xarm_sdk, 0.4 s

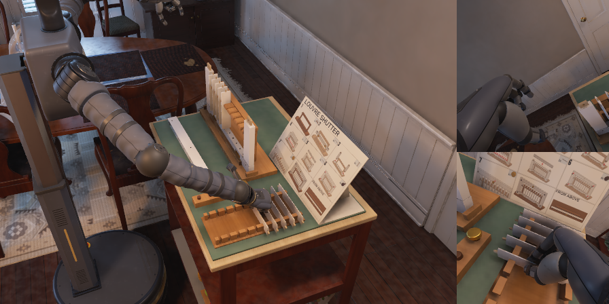R 557 -447 51, -1 34 -94, 100 -3 -2, 0, tips 15 36 125, 16 53 126, 6 43 73, -10 40 65, -22 39 59. L 518 285 493, 35 2 -94, -94 -5 -35, 43, tips 15 -7 124, 15 -86 125, 6 -43 74, -10 -40 66, -22 -39 59. Base. Camera 47 -1435 1191, 30 72 -63, 92 -39 -1
right.set_servo_cartesian([557.0, -447.4, 51.1, -178.8, -20.1, 87.8])
right.set_gripper_position(0)
right.move_thumb(14.9, 36.0, 124.5)
right.move_index(16.3, 52.9, 126.0)
right.move_middle(6.3, 43.4, 72.7)
right.move_ring(-9.9, 39.9, 64.7)
right.move_little(-21.5, 39.2, 58.7)
left.set_servo_cartesian([518.1, 284.6, 492.8, -159.7, -0.1, -86.8])
left.set_gripper_position(379)
left.move_thumb(15.1, -7.1, 124.4)
left.move_index(15.1, -86.4, 125.5)
left.move_middle(6.0, -43.4, 74.2)
left.move_ring(-9.9, -39.9, 65.8)
left.move_little(-21.7, -39.4, 59.4)
base.move(0.0, 0.0, 0.0)

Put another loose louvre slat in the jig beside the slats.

right.set_servo_cartesian([556.1, -447.3, 54.3, -178.7, -20.1, 87.8])
right.move_thumb(16.8, 51.9, 118.7)
right.move_index(19.3, 40.4, 120.0)
right.move_middle(6.3, 43.4, 68.4)
right.move_ring(-9.9, 39.9, 60.5)
right.move_little(-20.1, 40.1, 54.4)
left.set_servo_cartesian([517.6, 284.6, 493.1, -159.7, -0.1, -86.8])
left.set_gripper_position(382)
left.move_thumb(15.1, -7.2, 124.4)
left.move_index(14.6, -86.2, 125.5)
left.move_middle(6.0, -43.5, 73.8)
left.move_ring(-9.9, -39.9, 65.9)
left.move_little(-21.5, -39.4, 59.4)
